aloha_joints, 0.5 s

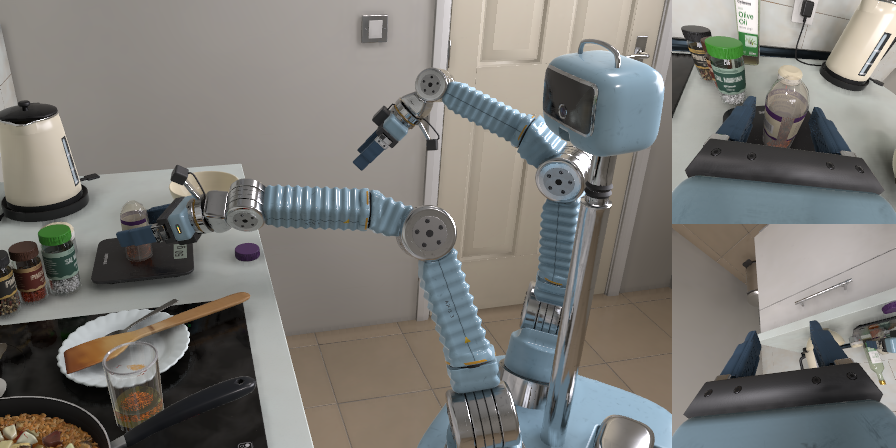R joints 78 -26 79 76 22 70 -22, 490 -96 1003, 61 27 -74, -40 92 0, 70. L joints 126 -41 84 77 50 20 154, 689 391 976, 88 40 -27, 42 -91 0, 75. Torso joints 249. Camera -215 1117 1524, 48 -76 -44, -84 -54 0
[2.193, -0.723, 1.470, 1.336, 0.879, 0.355, 2.693, 0.80, 1.359, -0.460, 1.372, 1.329, 0.381, 1.223, -0.387, 0.74, 0.249]

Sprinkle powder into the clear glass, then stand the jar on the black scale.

[1.989, -0.701, 1.344, 1.493, 0.858, 0.320, 2.666, 0.80, 1.358, -0.460, 1.371, 1.329, 0.381, 1.222, -0.387, 0.74, 0.249]
